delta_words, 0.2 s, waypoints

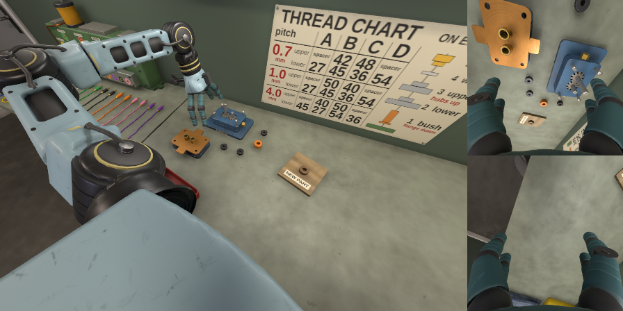R 407 244 -35, -1 100 -1, -4 1 100, 112, tips 19 -66 131, 19 66 131, -19 66 131, -19 -66 131. L -87 384 496, 25 97 -7, 30 -1 95, 112, tips 19 74 126, 19 -74 127, -19 -74 127, -19 74 127. Base. Head 47 52. Camera 514, 0 79 61, 100 0 0

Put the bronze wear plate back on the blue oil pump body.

R right 0i500500500m500500500r500500500 L left 41 down 17 near 24 tipaway 1 ccw 5 tipleft 5t500500500i500500500m500500500r500500500 B500500500
